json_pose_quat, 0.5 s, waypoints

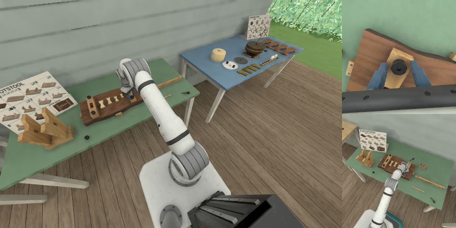R 743 96 87, 1 0 -100, -57 82 -1, 46. Base. Camera -11 117 777, 52 -27 -81, -46 -89 0
{"arm": {"position": [0.743, 0.096, 0.087], "rotation": [0.003, -0.299, 0.954, -0.003], "gripper": 0.046}, "base": [0.000, 0.000, 0.000]}

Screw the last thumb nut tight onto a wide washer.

{"arm": {"position": [0.727, 0.134, 0.127], "rotation": [0.004, -0.385, 0.923, -0.003]}}
